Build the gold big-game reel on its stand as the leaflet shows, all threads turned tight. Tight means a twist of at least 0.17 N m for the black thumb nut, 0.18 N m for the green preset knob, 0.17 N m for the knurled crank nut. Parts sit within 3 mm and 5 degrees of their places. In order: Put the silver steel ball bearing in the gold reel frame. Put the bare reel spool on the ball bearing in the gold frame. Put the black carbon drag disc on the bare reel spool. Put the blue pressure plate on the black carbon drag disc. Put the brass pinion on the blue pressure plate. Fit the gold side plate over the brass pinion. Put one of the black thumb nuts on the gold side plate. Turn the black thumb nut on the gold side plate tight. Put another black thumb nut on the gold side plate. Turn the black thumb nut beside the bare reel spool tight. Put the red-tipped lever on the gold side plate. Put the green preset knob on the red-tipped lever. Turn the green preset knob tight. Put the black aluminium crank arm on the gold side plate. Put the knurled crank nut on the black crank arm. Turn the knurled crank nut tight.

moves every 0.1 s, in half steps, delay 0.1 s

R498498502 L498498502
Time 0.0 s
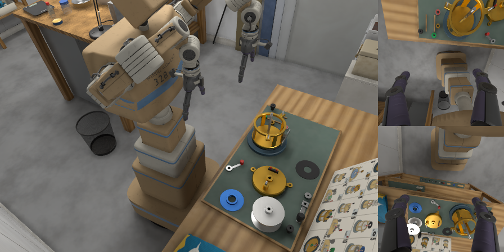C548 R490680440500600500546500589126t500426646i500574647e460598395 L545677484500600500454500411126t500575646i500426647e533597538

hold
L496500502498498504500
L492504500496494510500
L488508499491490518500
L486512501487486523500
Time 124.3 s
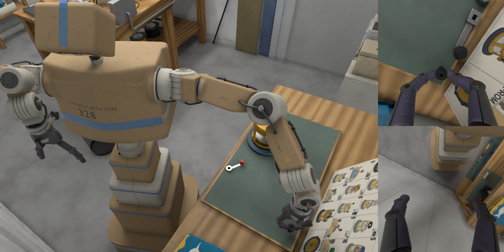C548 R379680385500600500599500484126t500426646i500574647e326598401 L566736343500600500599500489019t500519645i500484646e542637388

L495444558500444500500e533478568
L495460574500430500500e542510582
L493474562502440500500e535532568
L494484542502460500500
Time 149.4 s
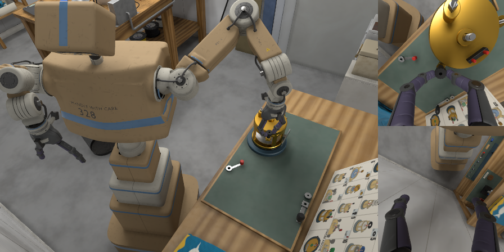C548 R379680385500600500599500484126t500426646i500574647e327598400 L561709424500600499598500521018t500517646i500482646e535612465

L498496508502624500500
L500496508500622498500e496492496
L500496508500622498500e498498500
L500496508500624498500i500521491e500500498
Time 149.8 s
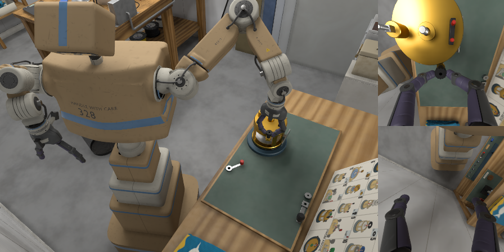C548 R379680385500600500599500484126t500426646i500574647e327598400 L560710424500600500580500440018t500517646i500482646e535609464

L502496506502622500500e502498496
L502494506500622500500
L502494506500624498500e500500500
L504496504500620498500
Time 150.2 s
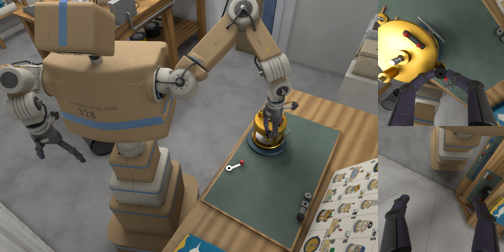C548 R379680386500600500599500484126t500426646i500574647e327598401 L560710425499600500506500400018t500517646i500482646e535609463

L504496504500622498500e500502500
L502494502500618498500t500488496i500516494e500502502
L502494502498600498500t500496499i500505499
L502496500500574500500t500501500i500499500e502500500
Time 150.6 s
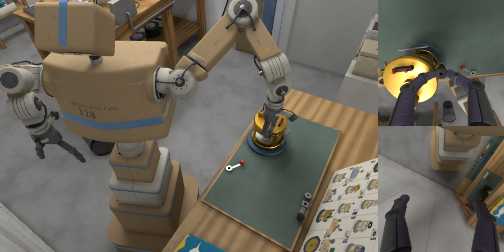C548 R379680386500600500599500484126t500426646i500574647e327598400 L560710425500600500430500429019t500518646i500483646e535609464

L502496500500518500500t500503500i500497500
L500496500500462500500t500503500i500496500
L498496502500418500500
L498496504500392500500t500501499
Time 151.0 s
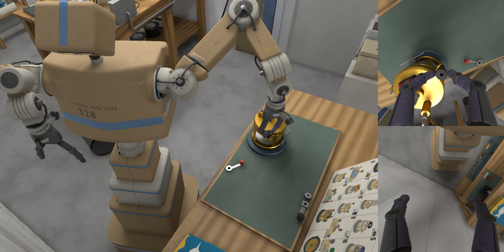C548 R379680385500600500599500484126t500426646i500574647e327598400 L561709425500600500418500443025t500522646i500480646e535609464

L498496504500380500500
L498496502500378500500t500501500i500499500e506518510
L498498502500378500500
L498498502500378500500i500499500
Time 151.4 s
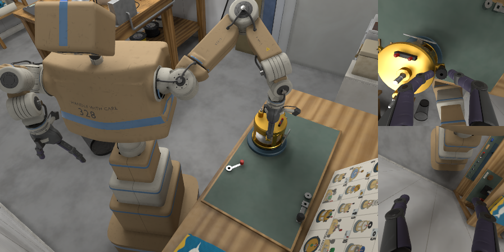C548 R379680386500600500599500484126t500426646i500574647e327598400 L561709425500600500483500401028t500523646i500478646e535612465

L498498502500380500500
L498496502500380500500
L498496502500380500500
L498498502500376500500e506518506
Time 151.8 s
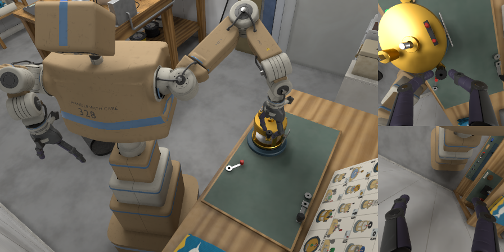C548 R379680386500600500599500484126t500426646i500574647e327598400 L561709425500600500563500423029t500523646i500477646e536614467

L498498502500380500500
L498498502500378500500
L498496502500378500500
L498496502500376500500
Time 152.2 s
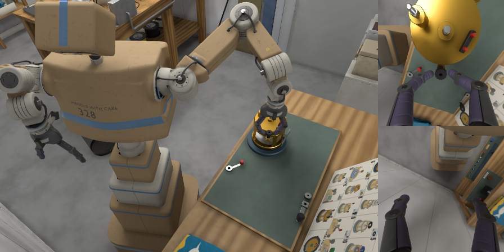C548 R379680386500600500599500484126t500426646i500574647e327598400 L561709425500600500600500497029t500523646i500477646e536617468

L500498502500376500500e506518504
L500498504500376500500e502506500
L498498502500378500500e500494496
L498496504500378500500
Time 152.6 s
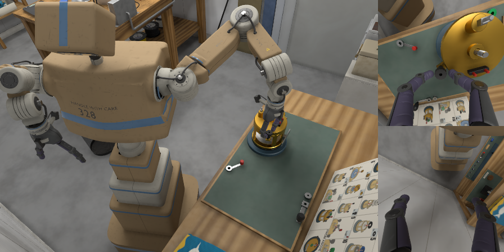C548 R379680386500600500599500484126t500426646i500574647e327598401 L561709425500600500568500574029t500523646i500477646e537619469

L498496502498378500500
L500496502498376500500
L498498502500376500500e502498496
L498498502500380500500
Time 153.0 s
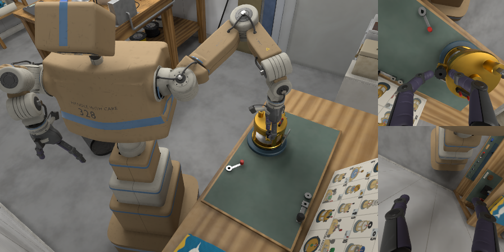C548 R379680386500600500599500484126t500426646i500574647e327598401 L561709425500600500488500599029t500523646i500477646e537619470

L498496502500378500500
L498496502498384500500t500495500i500505500
L498498502498400500500
L498498502500422500500t500495500
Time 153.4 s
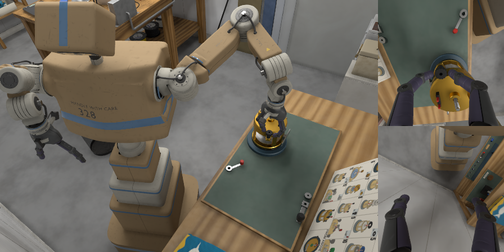C548 R379680385500600500599500484126t500426646i500574647e327598400 L561709425500600500418500557028t500522646i500478646e537620469

L498496502500456500500t500497499i500504499
L500496502500484500500t500490496i500515494
Lt500482492i500525488
Lt500482492i500526488
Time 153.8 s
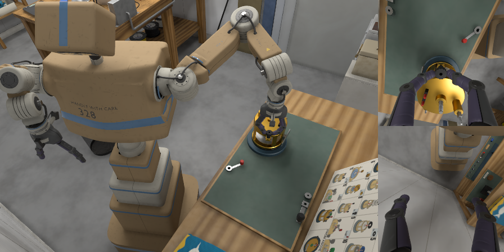C548 R379680385500600500599500484126t500426646i500574647e327598400 L561709425500600500403500524020t500519646i500482646e537621470

L498496502500504500500t500477489i500530484
L498496502500522500500t500466479i500545468
L498496502498546500500t500460473i500551458
L498496502498578500500t500460472i500552456
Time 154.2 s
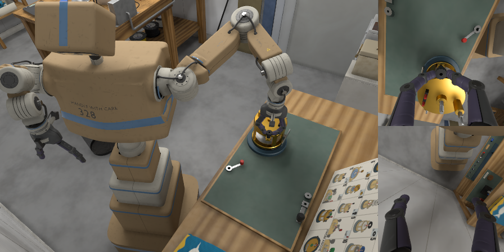C548 R379680386500600500599500484126t500426646i500574647e327598401 L561709425500600500404500529017t500517645i500483645e538620469

L500494502500602500500
L500494502500614498500t500461473
L498494502500614498500
L498494502500614500500
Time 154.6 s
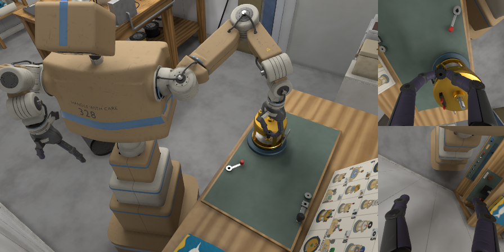C548 R379680386500600500599500484126t500426646i500574647e327598401 L561710425500600500441500581016t500516645i500483645e537618469

L498494502500614500500
L498494502500616500500
L498494502500616500500
L498494502500616500500e500490492
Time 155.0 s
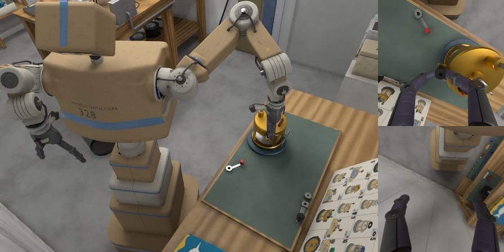C548 R379680385500600500599500484126t500426646i500574647e327598401 L561710425500600500518500598016t500516645i500483645e536615468

L498494504500618500500
L498494504500618498500
L498494504500616498500
L498494504500618498500
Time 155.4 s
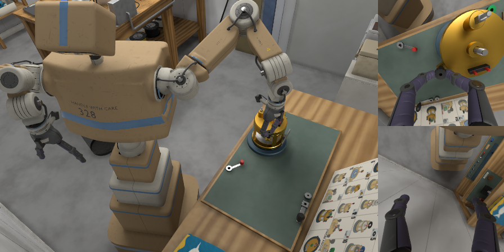C548 R379680385500600500599500484126t500426646i500574647e327598400 L561710425500600499584501554016t500516644i500483645e536613466

L498494504500616500500
L498494504500618498500e498490492
L498494504500614498500
L498494504500614498500
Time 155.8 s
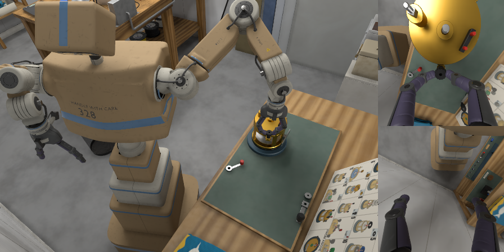C548 R379680385500600500599500484126t500426646i500574647e327598400 L561710425500600500597500475016t500516644i500483645e535610464

L498494504500612498500e498494494
L500494504500588500500
L500494504500562500500e500502500
L500494504500546498500
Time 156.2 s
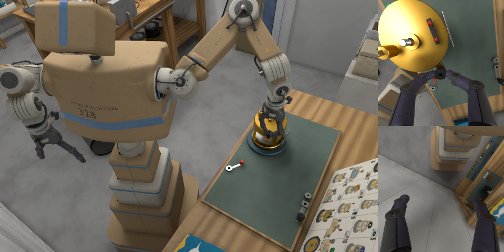C548 R379680385500600500599500484126t500426646i500574647e327598401 L560710425500600500555500417016t500516644i500483645e535609463

L500494504500542498500
L500494504500542500500e500500502
L500494504500542500500
L500494504500542500500
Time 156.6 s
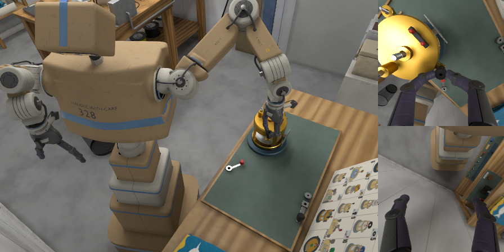C548 R379680385500600500599500484126t500426646i500574647e327598401 L560710425500600500526500403016t500516644i500483645e535609463

L500494504500542498500e500500502
L500494504498540498500
L500494504498540500500
L500494504500542500500e500500500
